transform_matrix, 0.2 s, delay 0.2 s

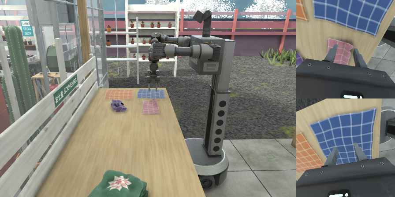R 462 -202 902, 4 0 -100, -100 6 -4, 49. L 477 21 902, 3 0 -100, -100 5 -3, 49. Base. Camera 604 1750 1486, -5 -93 -36, -100 5 0
right matrix: -0.064 -0.997 0.039 0.462 -0.998 0.064 0.002 -0.202 -0.005 -0.039 -0.999 0.902; gripper: 0.049
left matrix: -0.054 -0.998 0.031 0.477 -0.999 0.054 0.002 0.021 -0.003 -0.031 -1.000 0.902; gripper: 0.049
base: 0.000 0.000 0.000

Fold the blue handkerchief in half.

right matrix: -0.085 -0.996 0.000 0.463 -0.996 0.085 0.006 -0.271 -0.006 0.000 -1.000 0.892
left matrix: -0.073 -0.997 0.000 0.484 -0.997 0.073 0.000 -0.049 0.000 0.000 -1.000 0.893
